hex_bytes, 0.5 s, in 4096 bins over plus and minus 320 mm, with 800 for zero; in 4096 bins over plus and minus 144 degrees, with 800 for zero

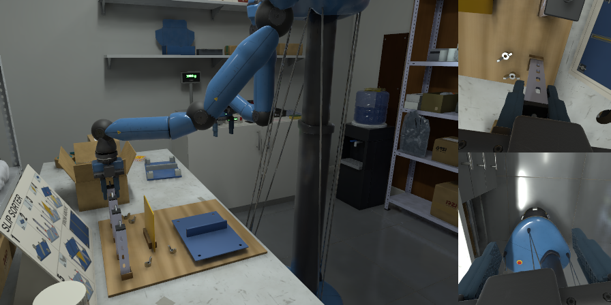R -31 385 1688, 0 100 0, 80 0 60, 94. L -404 445 1011, 0 100 0, -91 0 -42, 28. Base. Camera 573, 0 28 96, 100 0 0

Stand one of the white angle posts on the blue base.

8008008008008008000007F37E068C7FF7FF83FFF7800800800
